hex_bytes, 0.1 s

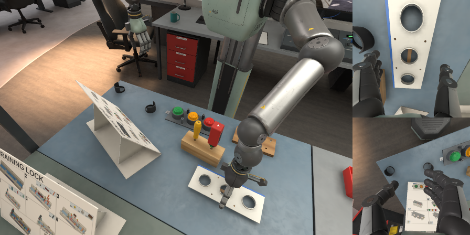R -180 442 897, 0 100 0, 76 0 -65, 56, tips 0 -38 145, 23 36 147, 0 36 147, -23 36 146. L 214 684 283, -1 100 0, -47 0 -88, 126, tips 0 76 145, 23 -74 146, 0 -74 147, -23 -74 146. Base. Camera 759, 2 73 68, 100 -2 0

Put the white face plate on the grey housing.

8008008008008008008E28008008008008008008008008008008008008037EC85B800800800000800800800800800800800800800800800800800800800
